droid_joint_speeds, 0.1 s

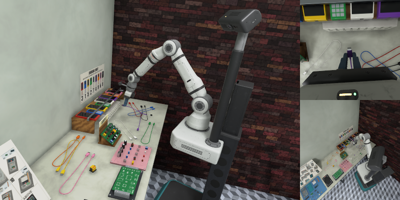R joints 1 36 105 10 28 -31, 631 8 924, 20 8 -98, 36 -93 0, 15. Torso joints 532. Base. Camera -156 1207 1549, 40 -84 -37, -87 -47 12

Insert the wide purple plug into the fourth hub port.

[-0.05, 0.48, -0.37, 0.02, -0.12, 0.03, 1.00, 0.000, 0.000, 0.000, 0.00]
